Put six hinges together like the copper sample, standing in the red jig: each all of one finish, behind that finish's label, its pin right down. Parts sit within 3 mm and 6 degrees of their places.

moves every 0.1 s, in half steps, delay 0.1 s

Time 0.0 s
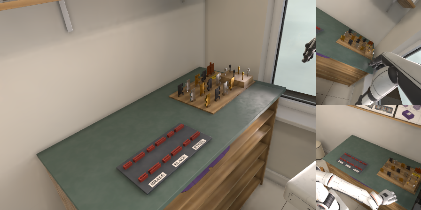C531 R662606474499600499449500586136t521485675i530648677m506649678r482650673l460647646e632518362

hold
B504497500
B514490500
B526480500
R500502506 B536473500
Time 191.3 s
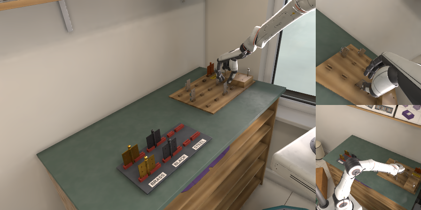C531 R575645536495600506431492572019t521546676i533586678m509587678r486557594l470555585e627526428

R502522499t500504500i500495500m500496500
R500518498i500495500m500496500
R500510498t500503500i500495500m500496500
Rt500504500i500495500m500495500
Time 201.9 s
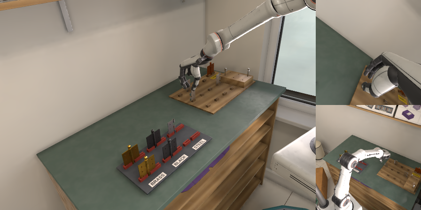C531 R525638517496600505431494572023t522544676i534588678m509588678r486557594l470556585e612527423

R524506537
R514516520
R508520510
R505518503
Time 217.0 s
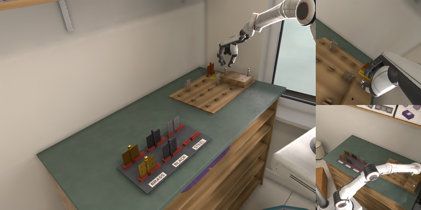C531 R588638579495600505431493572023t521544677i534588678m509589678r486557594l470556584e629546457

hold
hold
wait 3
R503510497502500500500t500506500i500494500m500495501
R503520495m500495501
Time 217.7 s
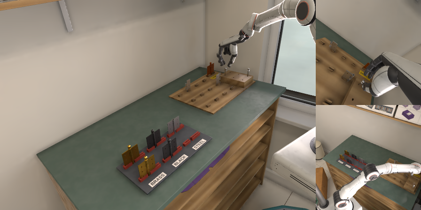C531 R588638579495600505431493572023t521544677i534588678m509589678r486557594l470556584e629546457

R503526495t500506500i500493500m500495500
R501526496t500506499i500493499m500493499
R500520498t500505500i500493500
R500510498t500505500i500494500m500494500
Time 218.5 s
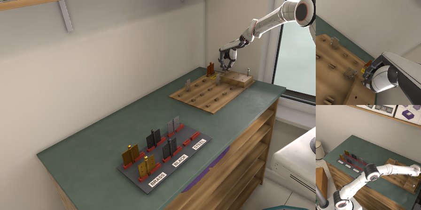C531 R588645579495600505431492572003t521554677i534577678m509579678r486557594l470556584e629547459

Rm500493497r500500496
Rt501512496r500500496l501501496
Rr500500496
Rt500513496i499493498r500501496l501501497
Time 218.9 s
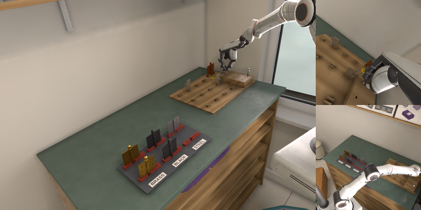C531 R588645579495600505431492572000t522556676i533575678m509577677r486557589l470556580e629547459

R500496498r500501496l500501497
R500482498
R500464498m500493497r499501496l500501497
R500438498
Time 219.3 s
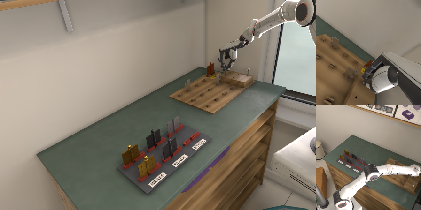C531 R588644579495600505431493572000t522556676i534574678m509577677r487558584l470557576e629547458

R498422493r499501497l500501497
R490420483
R479436470r500502498l500501498
R465458452500500500500
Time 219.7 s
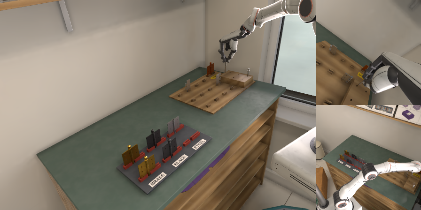C531 R587629577495600506431492572000t522557676i534574678m509577678r486559580l469559573e629542453

R451474434
R442486421
R435492415
R434494411500498500500
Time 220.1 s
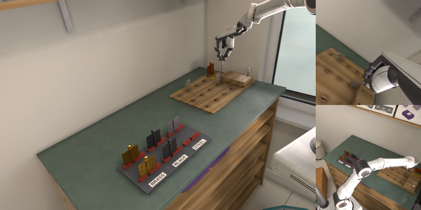C531 R577623564494600506431492572000t522557676i534574678m509577678r486560579l469559572e626533442

R434494411
R434492411
R435494413
R436494412
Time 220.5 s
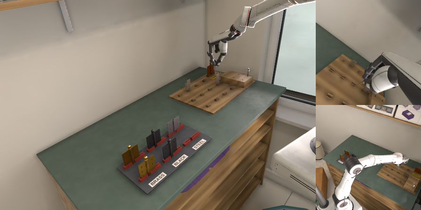C531 R563622545495600507431491572000t522557676i534574678m509577678r486560579l469559572e624526427

R436492412500500502500
R436492412
R435494413
R435494413
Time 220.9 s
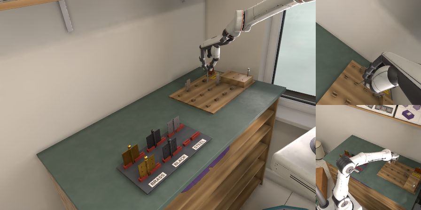C531 R549621525494600508431490572000t522557676i534574678m509577678r486560579l469559572e624522415

R434492411
R436492412
R436492412t499512496r499501500
R436494412500500502500
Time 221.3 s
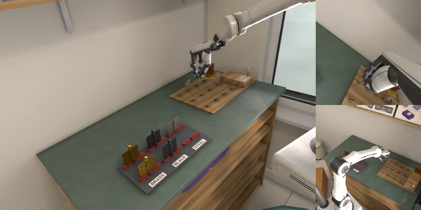C531 R534620506494600508431491572000t522557676i534574678m509577678r486560579l469559572e625520406

R436494412
R436494412
R435492413
R435494413
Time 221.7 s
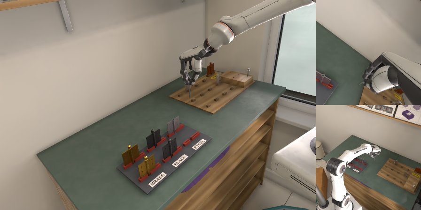C531 R520619486494599509431490572000t522557676i534574678m509577678r485561579l469559572e626519401

R437494414
R440494419
R446494427
R459502442498498501500
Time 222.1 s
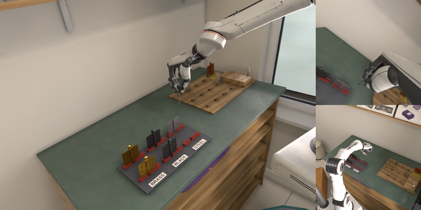C531 R506617467494599509431490572000t522557676i534574678m509577678r485561580l469559572e623519399

R472506458
R486514476
R495522488
R499522496t498509497i498495498m499494497
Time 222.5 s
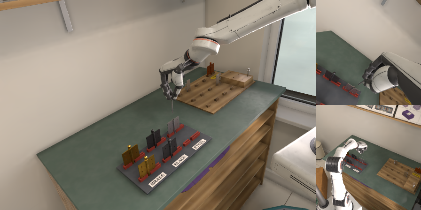C531 R499619457494599509431490572000t522557676i534574678m509577678r485561580l469559572e620520399

R500512498t498507498i498496498m499495498
hold
hold
hold
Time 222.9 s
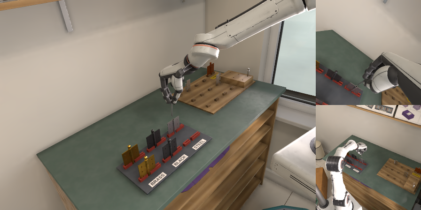C531 R498623457494600508431490572000t521556676i534574678m508577678r485561580l469559572e618520399

hold
hold
R506498501
hold
R504498501
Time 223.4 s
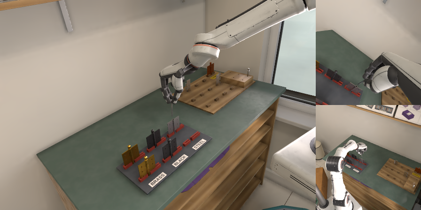C531 R499622457494600508431490572000t521556676i533574678m508577678r485561580l469559572e619520399

hold
hold
R502498500
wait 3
R502502500
R500506500499500498500
R500508500497500495500
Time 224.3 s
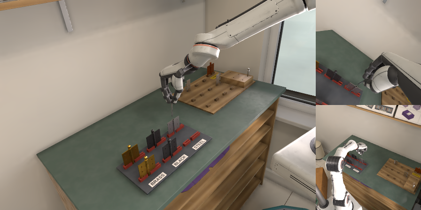C531 R498623457494599508431490572000t521556676i533574678m508577678r485561580l469559572e618520399

R500508500498500493500
R502510500497500495500
R502510499
R504508501
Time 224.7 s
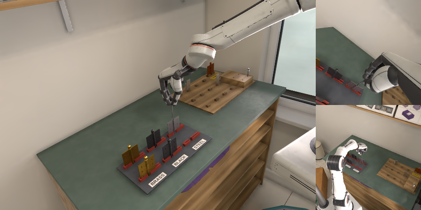C531 R498625457498600506431495572000t521556676i533574678m508577678r485561580l469559572e615521401

R504508501
R502510499
R502508499
R502506499
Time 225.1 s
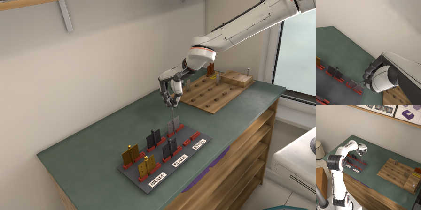C531 R498628457498600506431495572000t521556676i533574678m508577678r485561580l469559572e615521401

hold
hold
hold
R504508501
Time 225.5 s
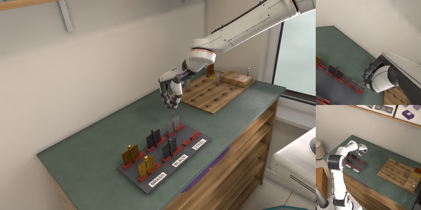C531 R498629457498600506431495572000t521556676i533574678m508577678r485561580l469559572e614521401

R503520503
R503532503
R502536500t498507497
R504540499
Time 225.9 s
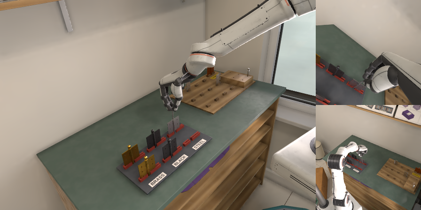C531 R498633457498600505431495572000t521556676i533574678m508578678r485561580l469559572e612522402

R504540499
R502532500
R502524500
R504516499
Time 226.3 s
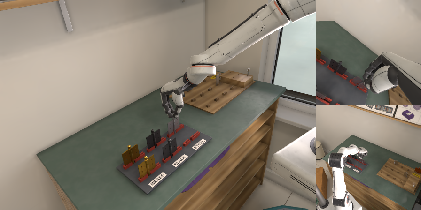C531 R499642457498600505431495572000t520556676i533574678m508577678r485561580l469559572e608523403

R504510499
hold
R502500500
Rt499508498m500494497
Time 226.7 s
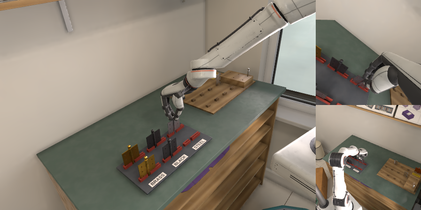C531 R499644457498600506430495572000t520556676i533574677m508577678r485561580l469559572e607524404

hold
Rt499507498i499497499m500495498
Rt500502499i500499499m500499499
R502498500t500499500i500501500m500501500
Rt500499500i500501500m500502500
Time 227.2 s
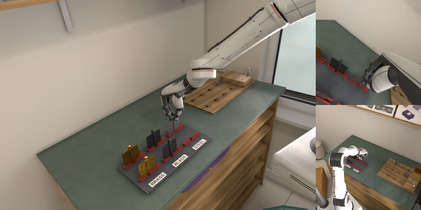C531 R499644457498600506431495572000t520555676i533574677m508577678r485561580l469559572e607524404

Rt500498500i500502500m500502500
Rt500497500i500503500m500503500
R504496499t500494500i500508500m500506500r500499502l500499502
R504484499t501491500i501514500m500510500r501496505
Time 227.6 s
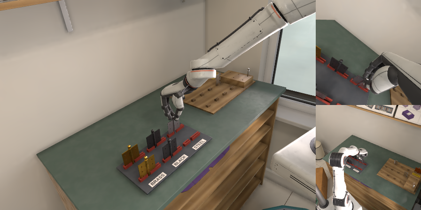C531 R499644457498600506431495572004t520553676i534577677m508580678r485561580l469559572e607524404

R504470501i500510500m500507500r500497508l500499506
R506464508r500499506l502496506
R514468518t501499501r500500504l501498508
R529482538r500500503
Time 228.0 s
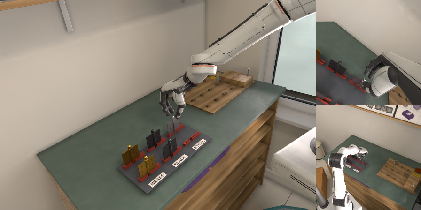C531 R499640458498600506431494572023t521545676i534589677m508589678r486557587l469557577e610523403

R543492558r500500503l500501504
R554498573r500500503l501500503
R559498583r500500503
R563498586501502502500r500500503
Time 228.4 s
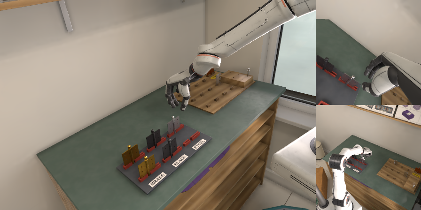C531 R507637470498600505430495572023t521545677i534589677m508589678r486557591l469556583e614522405

R564498588
R564498588
R564498588
R566498589
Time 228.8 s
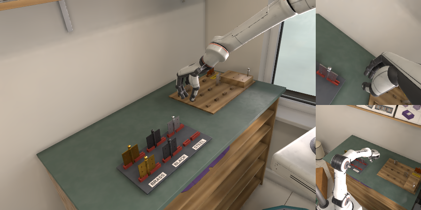C531 R520638489497600505431494572023t521545677i534589677m508589678r486557593l470556585e617522409

R564498588
R564498588
R564498588
R567498587502500500500
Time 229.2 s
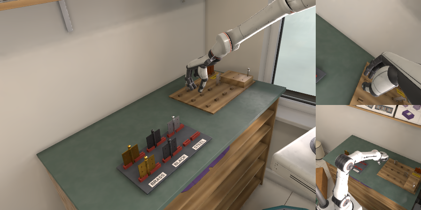C531 R533638509496600505431494572023t521545677i534589677m508589678r486557593l470556585e618523416

R565498587
R565498587
R565500587
R563500586
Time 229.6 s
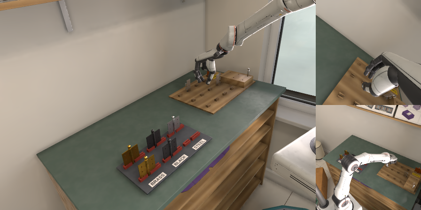C531 R547638529496600505431494572023t521545677i534589677m508589678r486557593l470556585e619526425

R563498586
R563498584
R563498584
R557498578
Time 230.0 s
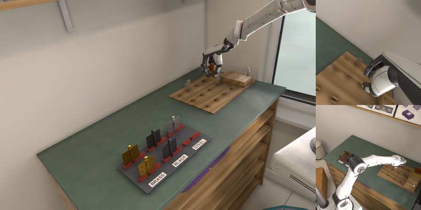C531 R560638549496600505431494572023t521545677i534589677m508589678r486557593l470556585e620531437

R551498569
R540502553
R528508538
R515516522
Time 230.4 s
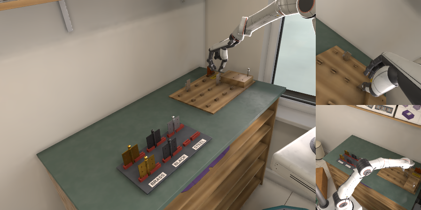C531 R571638564496600505431494572023t521545677i534589677m508589678r486557593l470556585e623538447

R510522511
R503518503
R500512498
R500504498502500500500
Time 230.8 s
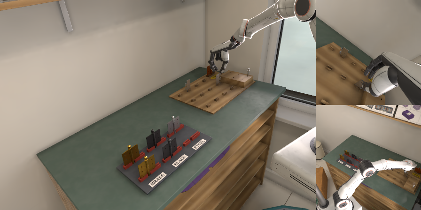C531 R573643568496600505431493572023t521545677i534589677m508589678r486557593l470556585e623541451

hold
hold
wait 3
R499498496
R497498495
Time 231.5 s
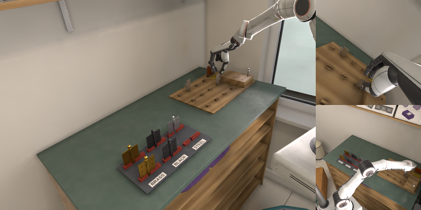C531 R573643568495600506431493572023t521545677i534589677m508589678r486557593l470556585e623541451

hold
hold
hold
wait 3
R503508497500500502500t500506500i500497501m501496501
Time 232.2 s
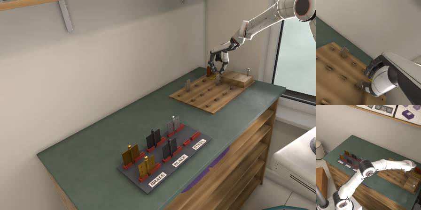C531 R572643568496600506431493572023t521545677i534589677m508589678r486557593l470556585e623541451

R503520497
R502526499t500506500i500496500m500495500
R502524499t500505500i500494500m500494500
R502518499t500505500i500494500m500494500
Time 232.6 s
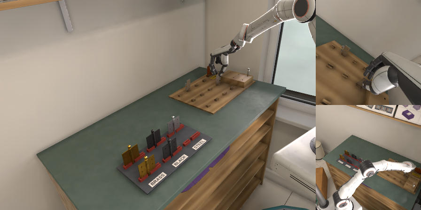C531 R573648568495600505431493572013t522551677i534585678m509584678r486557593l470556585e623542452

R500510498t500505500i500494500m500494500
Rt500505500i500494500m500494500
R500500498t500505500i500494500m500494500
Rt500502499i500498499m500498499
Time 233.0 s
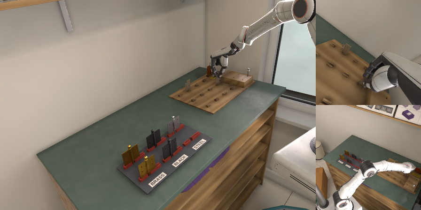C531 R573650568495600505431492572001t522556677i534578679m509577679r486557593l470556585e623543453

Rt500509496i499497498m499496497r500500499l500500499
R500500498t501517494i498494497m499493496r500500496l500500496
Rt502521492i498491496m499491495l501500496
Rr500500496l501501496
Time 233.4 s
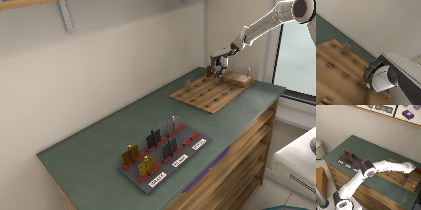C531 R573650568495600505431492572000t521557676i534577678m509577678r486557591l470556582e623543453

Rm499490495r500500496l501501496
R500494498t502519493r500500496
R500482498i497491497r500501496l501501497
R500466498r500501496l500501497
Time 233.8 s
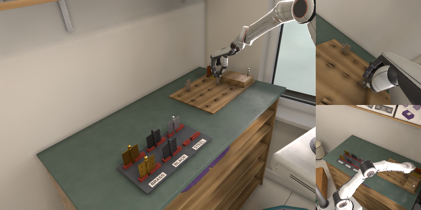C531 R573650568495600505431493572000t521558676i534577678m509576678r486557586l470557578e623543453

R496446491
R493436480r499501496l500501497
R483446463
R473466444500500498500
